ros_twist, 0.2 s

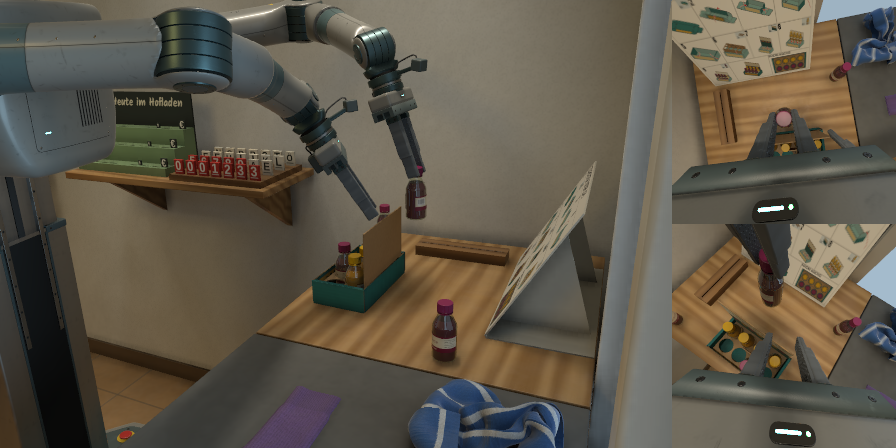R 632 231 218, 50 18 -85, 34 -94 0, 43. L 712 300 287, 34 -5 -94, -15 -99 0, 27. Base. Camera 941 -837 561, -32 89 -32, 94 33 -4

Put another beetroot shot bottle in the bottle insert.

right_twist: {linear: {x: 0.178, y: -0.151, z: -0.049}, angular: {x: 0.00, y: 0.01, z: -0.20}}
right_gripper: {position: 0.043}
left_twist: {linear: {x: -0.215, y: 0.096, z: 0.057}, angular: {x: 0.00, y: 0.00, z: 0.00}}
left_gripper: {position: 0.025}
cmd_vel: {linear: {x: 0.000, y: 0.000}, angular: {z: 0.00}}
